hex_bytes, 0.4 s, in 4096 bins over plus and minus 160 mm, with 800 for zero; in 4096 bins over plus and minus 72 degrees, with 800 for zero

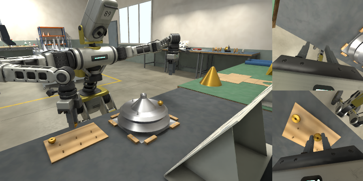R -271 341 552, 0 100 0, 2 0 100, 26. L 234 222 970, 0 100 0, -51 0 -86, 52. Base. Camera 1224, 0 34 94, 100 1 0

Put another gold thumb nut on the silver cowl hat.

5EF9726548067F845AFFF800800800800800800875800800800
